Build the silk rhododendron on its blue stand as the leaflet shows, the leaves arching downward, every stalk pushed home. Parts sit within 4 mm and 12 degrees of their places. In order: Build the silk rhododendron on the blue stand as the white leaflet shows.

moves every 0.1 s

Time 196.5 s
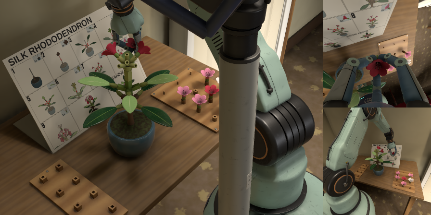C542 R477702544516597518598481511006t500490646i510506646m490505646e514599473

R450470475504484491500
R453473468505485489500i485493491m515494492
R458476461505487487500
R466481452504489484500
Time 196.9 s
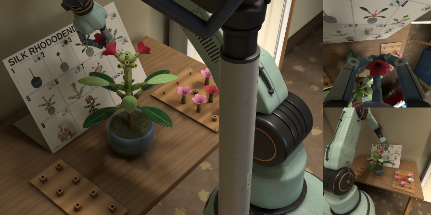C542 R458689531527592530588464531006t500490646i510506646m490506646e504599463

R476487445504490481500
R490492443505491478500
R501494442506492476500
R510492443508491475500
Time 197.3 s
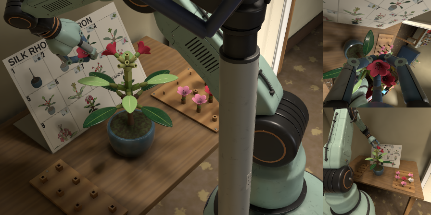C542 R453684507548577542567437538006t500490646i510506646m490506646e495600450

R516490447509491475500
R521487453511490476500
R523486461512490477500
R521489473510492482500
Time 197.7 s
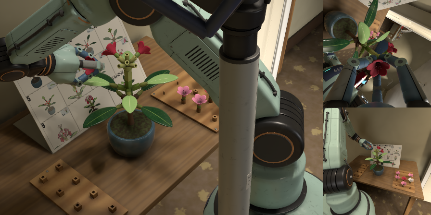C542 R461677487562548562534412534006t500490646i510506646m490506646e493598437

R518494486507494488500
R514499497504497493500
R509502503
R504503503
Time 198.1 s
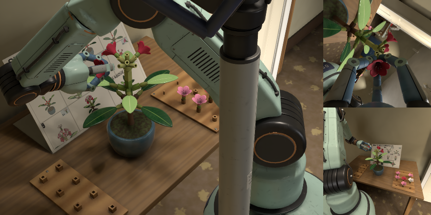C542 R467676484563536569522407529006t500490646i510506646m490506646e494597434

hold
hold
R501500500
hold
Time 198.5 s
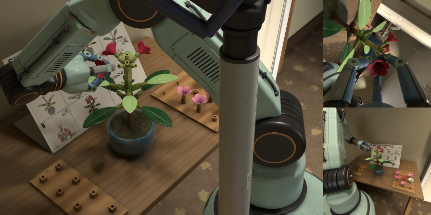C542 R467676484563536569522407529006t500490646i510506646m490506646e493597434

hold
hold
R503502503
R506503507500499500500m515495492
R507504508
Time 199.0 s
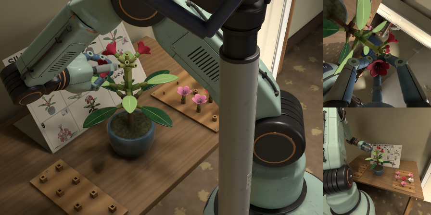C542 R469677486563536569522407529006t500490646i510506646m490506646e494596435

R506503506
R504502503
Rt500509496i484492491
hold
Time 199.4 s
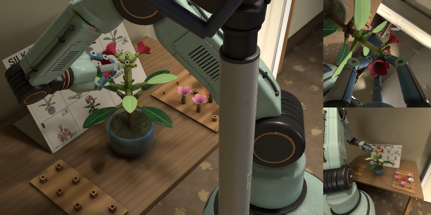C542 R471678487563536569522407529006t500490646i511506646m490506646e495596436

hold
hold
hold
hold
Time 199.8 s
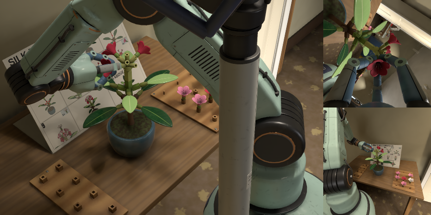C542 R471678487563536569522407529006t500490646i511506646m490506646e495596435

R502502502501498500500
R504504504502497499500
R505504505502498498500
R504503505502500498500
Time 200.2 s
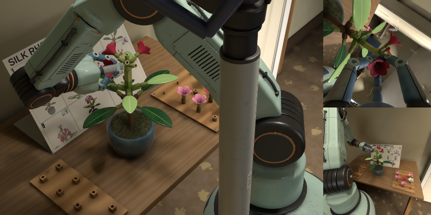C542 R472679489561534572520406528006t500490646i511506646m490506646e494596436

hold
R500501500t500507497i487494493m512496494
Rt500502499i496498498m504498498
R500500500t500499500i501500500m499500500
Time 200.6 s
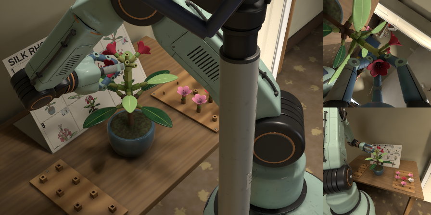C542 R472679489562532572519405526008t500490646i511507647m490507646e494597436

Rt500497500i503501500m497501500
Rt500495500i504502500m496502500
Rt500489500i507504500m492505500
Rt500492500i505503500m494503500
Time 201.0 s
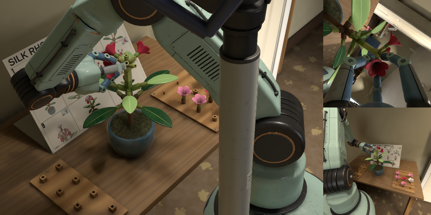C542 R472679489562532572519405526022t500482646i517510647m484510646e494597436

Rm497502500
hold
hold
R497500497t500497500i502501500m497501500
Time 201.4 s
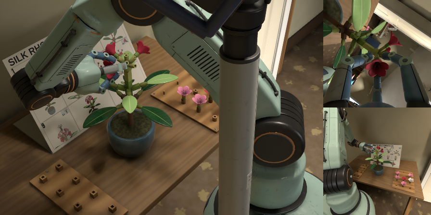C542 R472679489562532572519405526026t500479646i518511647m482511646e494597436

R495500494t500493500i505503500m494503500
R494499493t500490500i509505500m491505500
R495498494t500495500i505503500m495503500
R495497494t500493500i507504500m493504500
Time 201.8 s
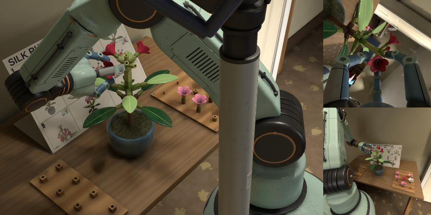C542 R470679486562532572519405526043t500470646i525515647m475515646e493597435

R495496493t500494500i506503500m494503500
R493494492t500493500i506504500m494504500
R491494490
R490494489
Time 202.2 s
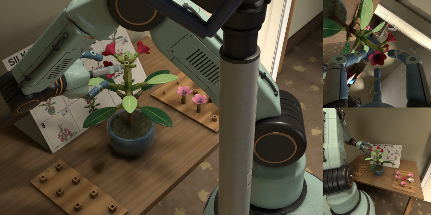C542 R467677483562532572519405526057t500463646i531518647m469518646e492597433

R488493489500501501500t500506500i494496500m505497500
R487492495500504503500t500511500i490494500m510494500
R487491505500509506500t500511500i490494500
R489490521499515511500t500511500i489494500m510494500
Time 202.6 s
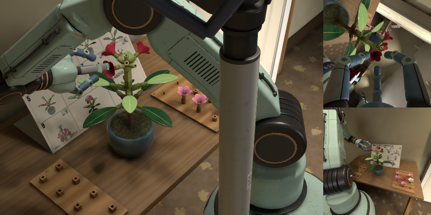C542 R461673482566537566528407525037t500474646i522513647m477514646e491599433

R492489535498520514500t500510500i494496500m509494500
R498489547498523516500t500503499i495497498m504497499
R504491553498524516500t500503500i496498500m503498500
R511495556498524515500t500502499i496498498m503498498
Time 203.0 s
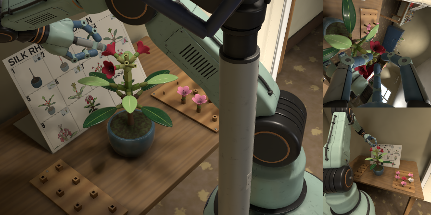C542 R461669502574556539556418513022t500481646i516509646m483509646e491603447

R517499556497524513500t500507497i491495496m509495496
R524506554496523510500t500501500i499499500m501500500
R529513552496521508500t500503499i495497498m504498498
R533521547495520506500t500498502i502501502m498501502
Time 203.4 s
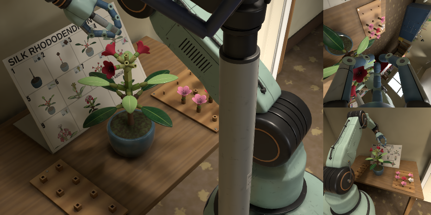C542 R472673524573568509568427496012t500485645i511506644m488507644e494611465

R536529543493519504500t500503499i496497498m504497498
R538535539493518502500t500499501i501500501m499501501
R539540535494517501500t500504498i495497498m505497498
R540542530496516500500t500498502i505503503m496502503
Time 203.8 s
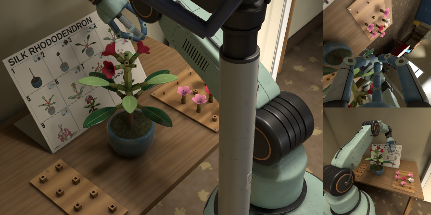C542 R486687538570570485568428486010t500485645i510505644m489506644e499625484

R542545527497517499500
R542545524498516499500i505503502
R543546521498516498500
R543546517499515498500
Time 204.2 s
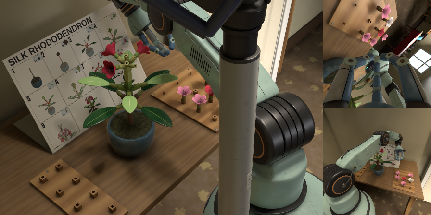C542 R507709549564567462560426470017t500483647i514508646m485508647e508643498

R545547513500515497500
R547546508500515497500
R547546503500514496500
R540539496499512496500
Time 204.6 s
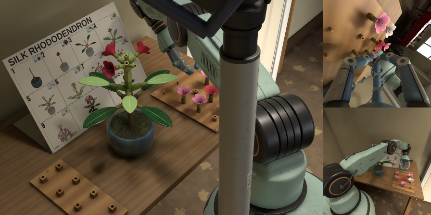C542 R524727551558564450550423460017t500483647i514508646m485508647e519658507

R531529491499508497500
R518515492500504498500
R508506494500502499500
R502502497
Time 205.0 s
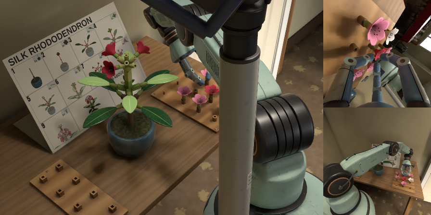C542 R533735548556561444543421457017t500483647i514508646m485508647e524659509

hold
hold
hold
hold
R505504495
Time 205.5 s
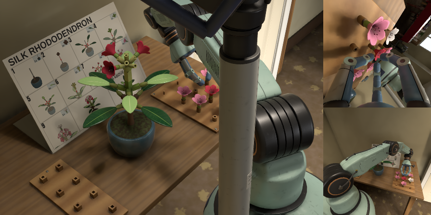C542 R533735548556561444544421457017t500483647i514508646m485508647e524658509

R510508491499500500500
R509509492
R505508495
R502504497
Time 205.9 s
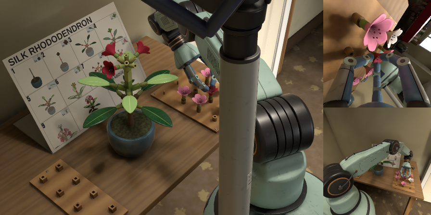C542 R537739544556561444543421458017t500483647i514509646m486508647e525655509

R501501499
hold
Rt500506500i497497501m504497500
hold
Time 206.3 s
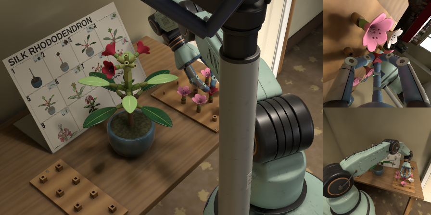C542 R537739544556561444544421457016t500484647i513508647m486508647e525655509

Rt500506500i496497500m505497500
Rt500500499i495496499m505497499
Ri495496499m505497500
Ri496497500m504497500
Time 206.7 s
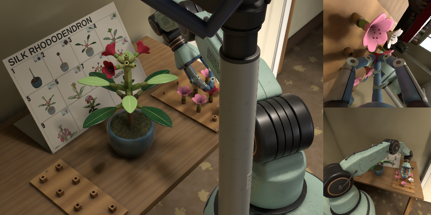C542 R537739544556561444544421457005t500487647i508505647m492505647e525655509

Ri496497500m504497500
Rt500504499i496498498m504497498
Rt500509497i491495494m509494494
Rt500513494i486492490m514492490
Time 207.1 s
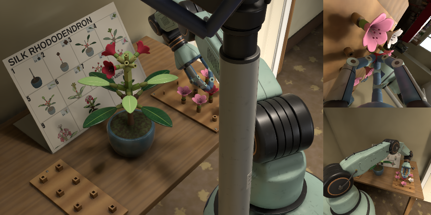C542 R537739544556561444544421457001t500488647i506503646m494503647e525655509

Ri486492490m515492489
Rt500512494i485492490m515491490
hold
hold
R500493500
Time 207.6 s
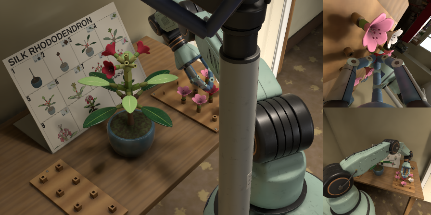C542 R537739544556561444544421457000t500489646i505503646m495503646e525655509

R500486500
R499481501500500501500
R498477500501500502500
R491467498503500505500
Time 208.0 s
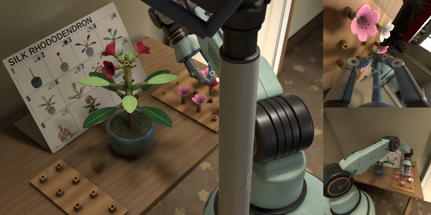C542 R537732544556562444544421457000t500489646i505503646m494503646e525648508

R483458495505500508500
R477455490506500511500
R474454485508500513500
R473455481509500514500
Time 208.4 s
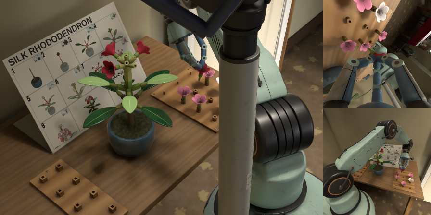C542 R527713541545575451556434450000t500489646i505503646m494503646e525624499

R473456477509501515500
R474459473509501515500
R475460471509502515500
R477461467509502516500
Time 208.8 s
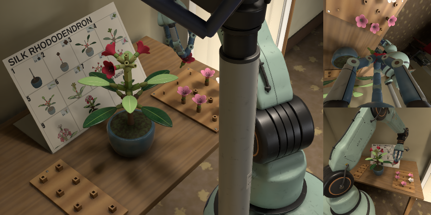C542 R515695530526589463568456441000t500489646i505503646m494503646e528599481

R480464465509502515500
R482466462509503515500
R484468460509504515500
R486470457509504515500
